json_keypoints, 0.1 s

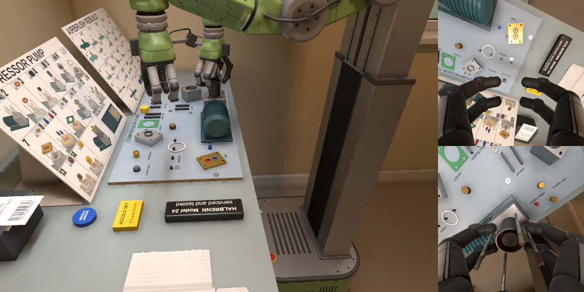R 360 -31 934, 0 0 -100, -60 -80 0, 42, tips 19 -29 131, 18 29 131, -18 29 131, -18 -29 131. L 489 238 1010, 0 0 -100, -34 94 -1, 30, tips 18 23 131, 18 -23 130, -18 -23 130, -18 23 130. Base. Camera 390 846 1278, -4 -83 -55, -100 5 0
{"right": {"points": [359.6, -31.5, 1053.6, 378.4, -6.4, 933.7, 340.9, -55.9, 933.5], "thumb": [18.6, -28.9, 130.6], "index": [18.4, 29.1, 130.9], "middle": [-18.4, 29.0, 130.6], "ring": [-18.4, -29.1, 131.0]}, "left": {"points": [488.8, 239.0, 1130.3, 480.6, 261.8, 1010.2, 497.8, 215.1, 1010.4], "thumb": [18.5, 22.9, 130.5], "index": [18.4, -22.9, 130.2], "middle": [-18.4, -23.0, 130.4], "ring": [-18.4, 22.6, 130.4]}, "base": [0.0, 0.0, 0.000]}

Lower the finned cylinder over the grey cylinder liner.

{"right": {"points": [359.7, -31.5, 1065.4, 382.0, -1.7, 945.5, 337.5, -60.5, 945.3], "thumb": [18.6, -36.0, 136.6], "index": [18.4, 38.1, 138.9], "middle": [-18.4, 38.0, 138.6], "ring": [-18.4, -38.1, 139.0]}, "left": {"points": [488.8, 239.1, 1130.3, 480.6, 262.0, 1010.1, 497.8, 215.1, 1010.4], "index": [18.4, -23.1, 130.3], "middle": [-18.4, -23.3, 130.5], "ring": [-18.4, 22.8, 130.5]}}
